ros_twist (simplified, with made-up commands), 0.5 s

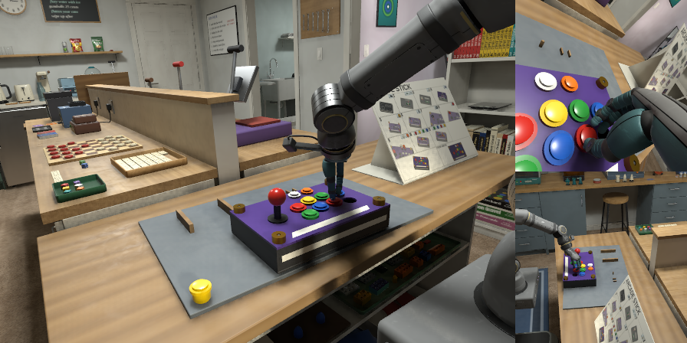R 412 48 91, 0 1 -100, 61 -79 0, 16, tips 13 26 104, 20 54 105, 5 54 105. Base. Camera -61 498 358, 82 -47 -31, -51 -86 -6

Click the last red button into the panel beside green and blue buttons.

twist: {linear: {x: 0.000, y: -0.001, z: -0.027}, angular: {x: 0.00, y: 0.00, z: 0.00}}
gripper: {position: 0.015}
thumb: {thumb_x: 0.000, thumb_y: -0.002, thumb_z: 0.002}
index: {index_x: 0.000, index_y: 0.000, index_z: 0.001}
middle: {middle_x: 0.000, middle_y: 0.000, middle_z: 0.002}
cmd_vel: {linear: {x: 0.000, y: 0.000}, angular: {z: 0.000}}
